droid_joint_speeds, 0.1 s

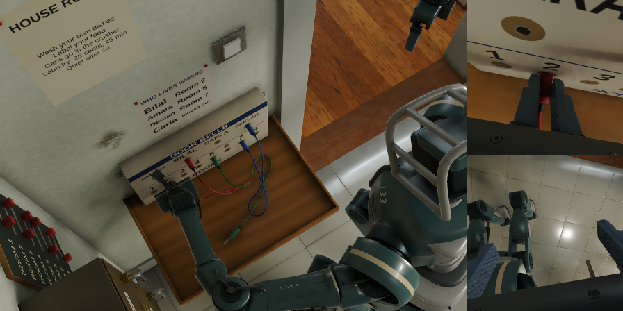R joints 22 139 13 107 -32 106 -158, 245 -334 437, 0 0 -100, 0 -100 0, 110. L joints 95 47 -113 80 -90 35 11, 642 257 76, 55 -26 -79, -43 -90 0, 13. Torso joints 306. Base. Camera 109 535 1536, 27 -29 -92, -82 -57 -7

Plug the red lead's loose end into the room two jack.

[-0.03, -0.01, 0.00, -0.02, -0.01, -0.01, -0.01, 0.00, -0.03, -0.08, 0.02, -0.10, 0.05, 0.01, -0.05, 1.00, 0.000, 0.000, 0.000, 0.00]
